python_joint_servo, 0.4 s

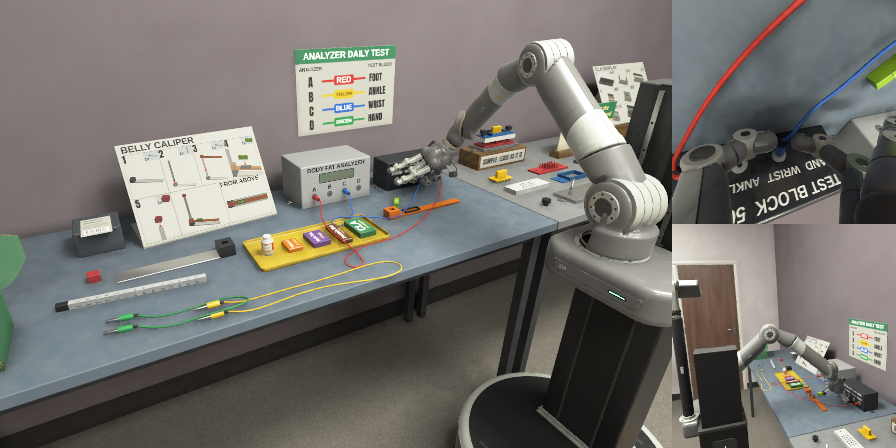R joints 96 43 -6 88 44 40 -152, 36 -736 36, 32 -47 -82, 95 9 31, 15, tips 0 -20 158, 30 125 157, 0 18 160, -30 124 158. Torso joints 665. Base. Camera 1007 480 604, -42 -80 -43, -88 47 -1
arm.servo_j([1.674, 0.744, -0.111, 1.539, 0.762, 0.700, -2.660])
arm.gripper.move(0.015)
arm.move_thumb(0.000, -0.020, 0.158)
arm.move_index(0.030, 0.125, 0.157)
arm.move_middle(0.000, 0.018, 0.160)
arm.move_ring(-0.030, 0.124, 0.158)
torso.move(0.665)
base.move(0.000, 0.000, 0.000)

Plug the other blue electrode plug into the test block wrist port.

arm.servo_j([1.672, 0.749, -0.113, 1.530, 0.758, 0.703, -2.656])
arm.gripper.move(0.003)
arm.move_thumb(0.000, -0.014, 0.158)
arm.move_index(0.030, 0.124, 0.157)
arm.move_middle(0.000, 0.011, 0.160)
